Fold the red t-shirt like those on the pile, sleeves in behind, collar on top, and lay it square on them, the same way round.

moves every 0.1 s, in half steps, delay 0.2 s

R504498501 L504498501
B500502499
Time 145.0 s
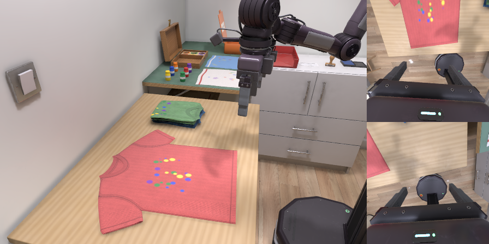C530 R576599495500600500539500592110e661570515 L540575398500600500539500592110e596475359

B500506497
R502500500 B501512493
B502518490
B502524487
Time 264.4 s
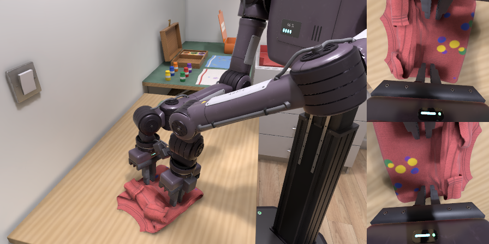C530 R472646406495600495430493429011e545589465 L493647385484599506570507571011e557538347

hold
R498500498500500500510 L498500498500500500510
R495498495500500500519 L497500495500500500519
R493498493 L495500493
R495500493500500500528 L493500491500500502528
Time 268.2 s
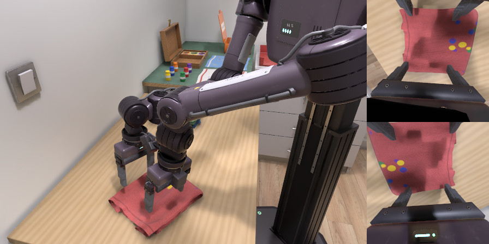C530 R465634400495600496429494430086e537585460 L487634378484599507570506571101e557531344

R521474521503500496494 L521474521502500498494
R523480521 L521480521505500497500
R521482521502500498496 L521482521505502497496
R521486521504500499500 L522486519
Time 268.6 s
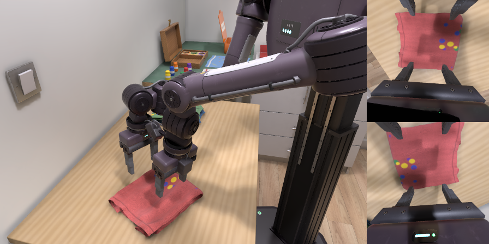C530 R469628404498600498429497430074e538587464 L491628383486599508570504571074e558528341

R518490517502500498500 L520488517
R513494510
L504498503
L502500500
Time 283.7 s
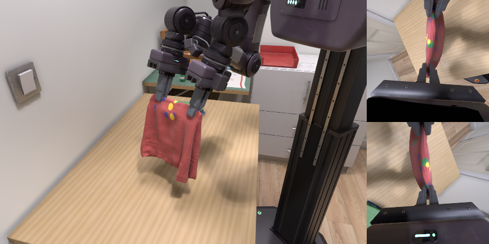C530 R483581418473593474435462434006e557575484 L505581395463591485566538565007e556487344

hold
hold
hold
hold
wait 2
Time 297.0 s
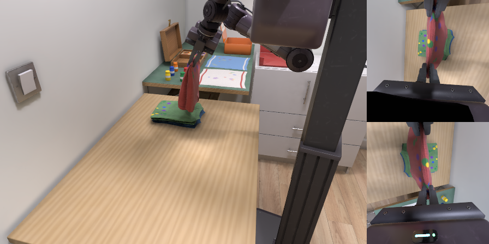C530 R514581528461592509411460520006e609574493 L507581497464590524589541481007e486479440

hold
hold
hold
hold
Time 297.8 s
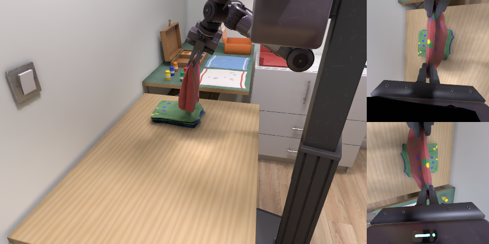C530 R514581527461592509411460520006e609574493 L508581497464590524589540481007e486479440

B453486501
R517494496501500504500 B449486501
B452487500
B460489500
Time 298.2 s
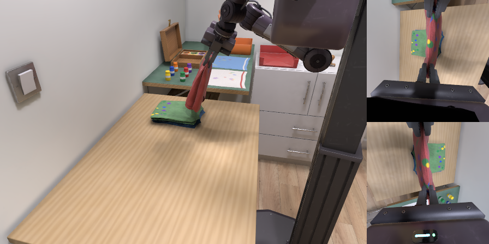C530 R528581524461592509410460519006e625573490 L521581494464590524590540481007e501479437

B474492500
B490497500
hold
hold
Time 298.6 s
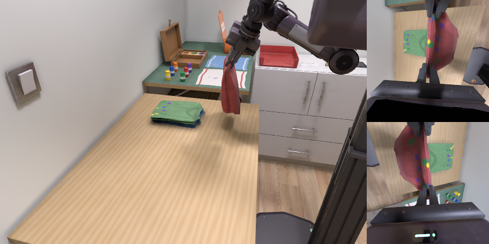C530 R549581520459591509411458519006e642574486 L542581490463590524589541481007e519479433

hold
hold
L515494496500502502500
hold
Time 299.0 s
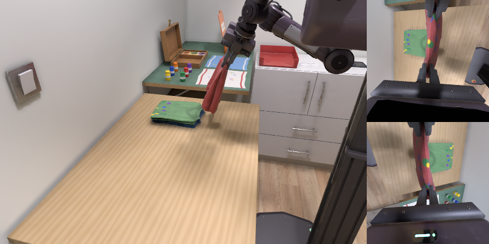C530 R545582521460591509411459519006e642574486 L539582490465590524590540481007e518479433

hold
L494502497
hold
L500498498
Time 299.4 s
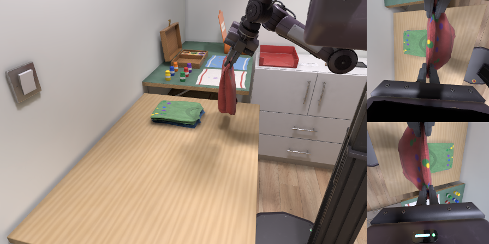C530 R548581520460591509411459519006e643573486 L541581490464590524589541480007e519479433

hold
hold
hold
hold
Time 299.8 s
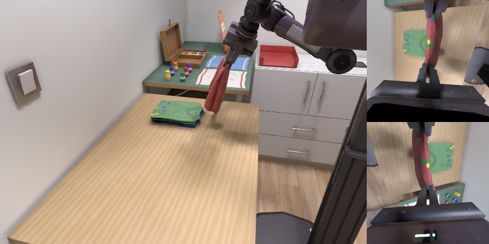C530 R547581520460591509411459519006e643574486 L540581490464590524589541480007e519479433

hold
hold
hold
L503498496
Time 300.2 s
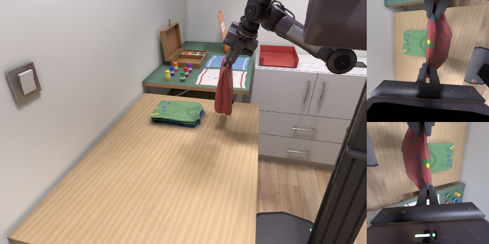C530 R547581520460591509411459519006e643574486 L540581490464590524589541480007e519479433

hold
hold
hold
hold
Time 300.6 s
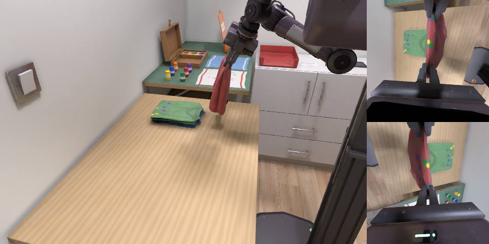C530 R547581520460591509411459519006e643574486 L540581490464590524589541480007e519479433

hold
hold
hold
hold
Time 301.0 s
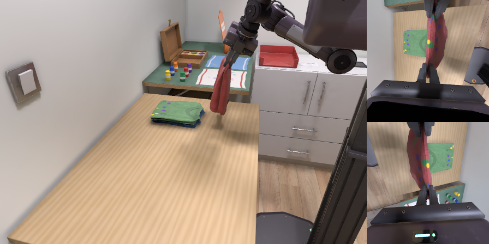C530 R547581520460591509411459519006e643574486 L540581490464590524589541480007e519479433

hold
hold
hold
hold
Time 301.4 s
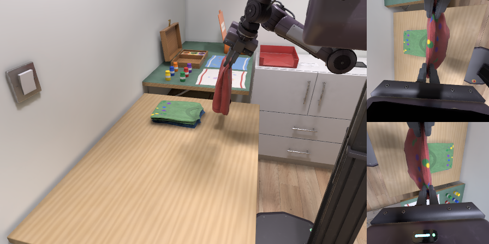C530 R547581520460591509411459519006e643574486 L540581490464590524589541480007e519479433

hold
hold
hold
hold
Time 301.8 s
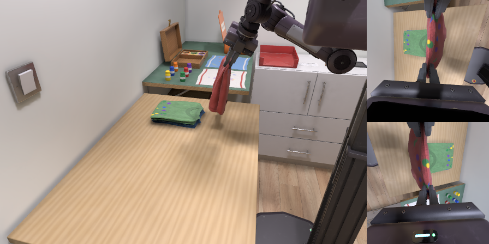C530 R547581520460591509411459519006e643574486 L540581490464590524589541480007e519479433

hold
hold
hold
hold
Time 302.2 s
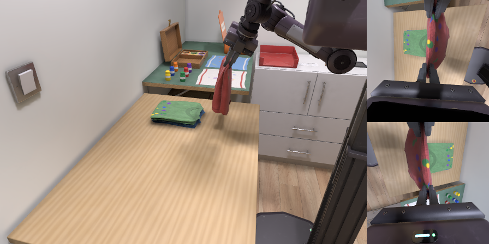C530 R547581520460591509411459519006e643574486 L540581490464590524589541480007e519479433

hold
hold
hold
hold
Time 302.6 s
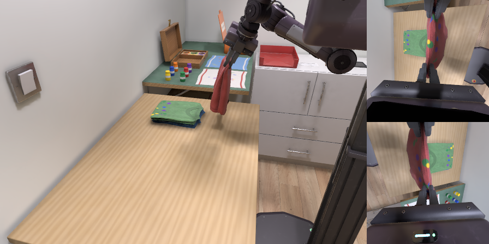C530 R547581520460591509411459519006e643574486 L540581490464590524589541480007e519479433

hold
hold
hold
hold
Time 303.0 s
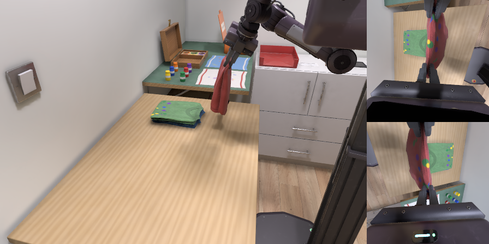C530 R547581520460591509411459519006e643574486 L540581490464590524589541480007e519479433

hold
hold
hold
hold
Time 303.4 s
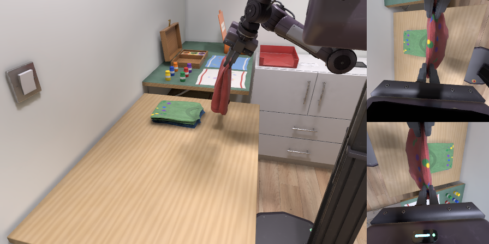C530 R547581520460591509411459519006e643574486 L540581490464590524589541480007e519479433

R503510496 L503510496
R505522497500500498500 L505522495500500498500
R505528497 L505528495
R505530497499500496500 L503532494498500498500
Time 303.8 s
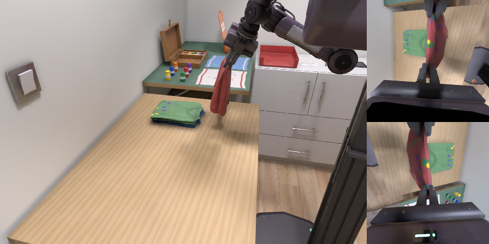C530 R547583520460591509411459519006e643573485 L541583490464590524589541480007e519480434

R503530496 L503532494499500496500
R503530496498502498500 L503530494
R503528496501502496500 L503528496501500496500
R500526498501500496500 L501526496
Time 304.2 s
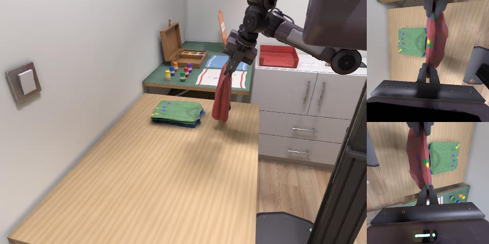C530 R548590520462592508410462519006e645573482 L541590490467591523590538480007e518484435

R498524500 L498524498500502498500
R496522497498500498500 L496522497499502496500
R496520497499502496500 L494520497499500496500e496510497
R492518499501502496500 L492518499e497504495
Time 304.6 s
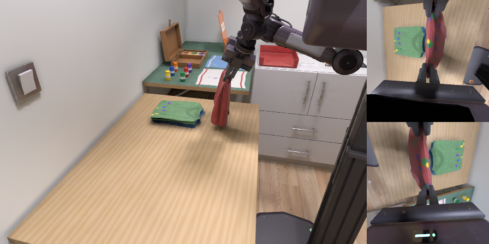C530 R547596520465593508409464520006e645573480 L541596490469592523591536480007e517489435

R492516501501500496500 L494516501501500496500e495510495
R492512501 L492514499499500496500e493510493
R490510501498500498500 L490512499e493506491
R490510501 L490508499500500498500e493506491
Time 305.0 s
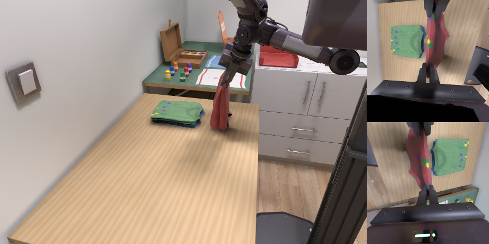C530 R546600520468594507408467520006e643573482 L539600490471593522592533480007e516491434

R490506499500500498500 L490506501500500498500e495502493
R492504499500500498500 L490504501500500498500
R496502499
L500500498
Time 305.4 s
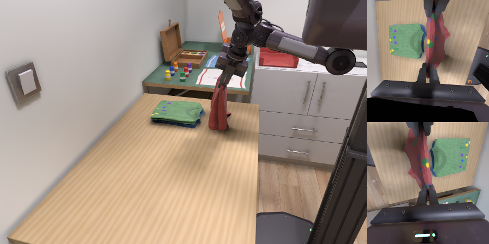C530 R543602521469595507407468520006e640574483 L537602491473594522593532480007e515492433

hold
hold
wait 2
B503501500
B511503500
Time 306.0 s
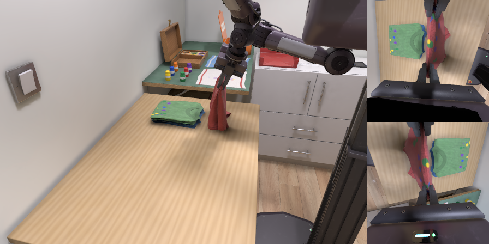C530 R543603521469595506407469520006e640574483 L536603491473594522593531480007e515492432

B523506500
B533509500
B539511501
R494502499500500498500 B541511501
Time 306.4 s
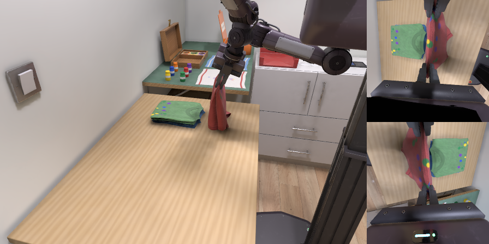C530 R539602522469595507407468520006e634574484 L532602492473594522593532480007e510492433

B539510500
B533509500
B523507500
B511503500
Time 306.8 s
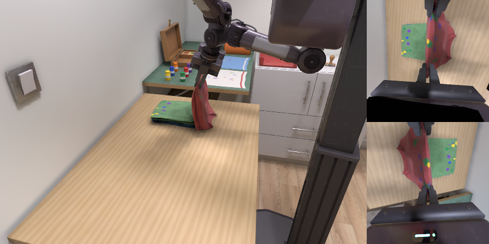C530 R518603526470595506407470520006e616574489 L512603496474594522593531480007e492492437

hold
R506496499
hold
hold
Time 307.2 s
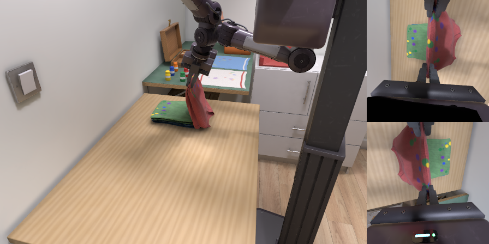C530 R513603527470595507407469520006e611574490 L506603497473594522593531480007e485492439

hold
hold
hold
hold
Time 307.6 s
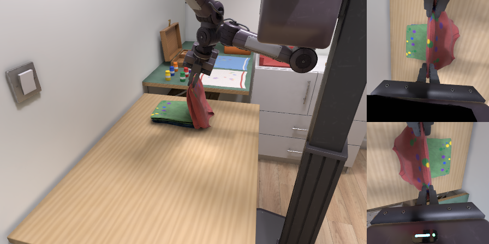C530 R514603527470595506407469520006e610574490 L507603497473594522593531480007e486492438

hold
hold
hold
hold
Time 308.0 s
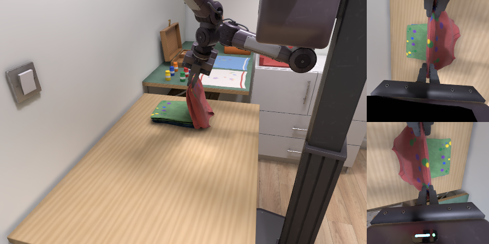C530 R513603527470595506407469520006e610574490 L507603497473594522593531480007e486492438

hold
hold
R500498498 L500500498
R496502499500500498500 L496502499500500498500
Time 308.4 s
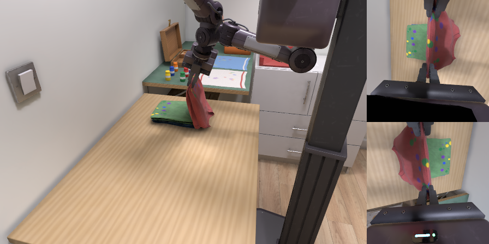C530 R513603527470595506407469520006e610574490 L506603497473594522593531480007e486492438

R490506501499500496500 L490506501499500496500
R486510502499500496500 L486510500499500496500
R486512502499502496500 L484512500499500496500
R486510502501502496500 L484510502499502494500
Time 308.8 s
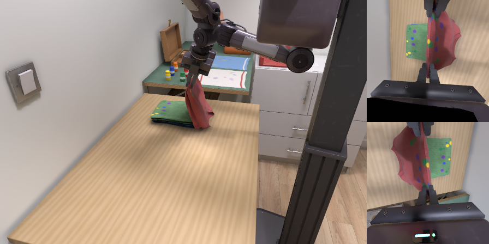C530 R511604528472596506406471520006e608574491 L505604498475594521594529480007e485493438

R486510502501500494500 L484510502499502494500
R483512504499500494500 L484512502499500494500
R481514503499500494500 L482514502499500494500
R479516503499500494500 L479516503499500494500
